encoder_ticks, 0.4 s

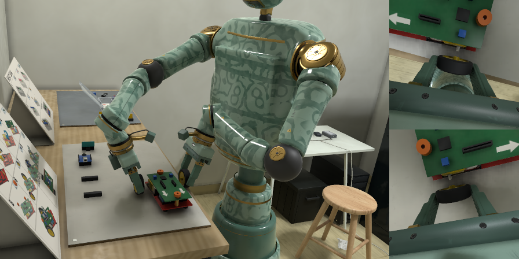R joints 76 -3 -95 41 130 -104 87, 479 -5 896, -35 7 -93, 21 98 -1, 58. L joints 47 21 -86 122 66 -120 -59, 322 26 895, 34 -6 -94, -20 -98 -1, 59. Torso joints 399. Base. Camera 930 840 1410, -57 -75 -33, -81 58 9
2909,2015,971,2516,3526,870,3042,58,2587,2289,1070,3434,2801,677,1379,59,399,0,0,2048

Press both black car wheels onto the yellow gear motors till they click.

2903,2021,971,2530,3527,870,3051,48,2585,2289,1068,3418,2778,699,1365,49,399,0,0,2048
